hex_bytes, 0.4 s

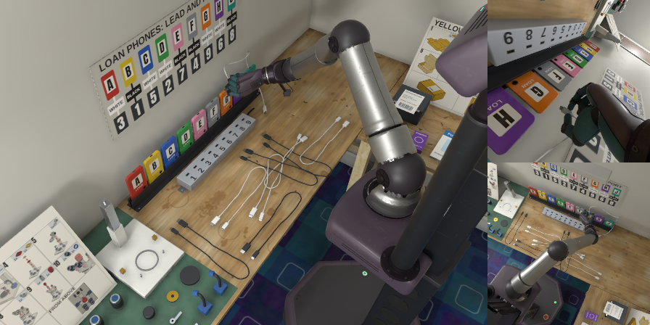R -51 978 1202, -76 21 61, -57 24 -79, 1, tips 18 35 106, 18 58 108, 6 45 63, -10 43 56, -22 42 51. Base. Camera 1168, 0 76 65, 100 0 0

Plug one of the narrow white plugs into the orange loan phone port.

85383D8D77E97FA7FCFFF800800800800800800800800800800800800800800800800800800
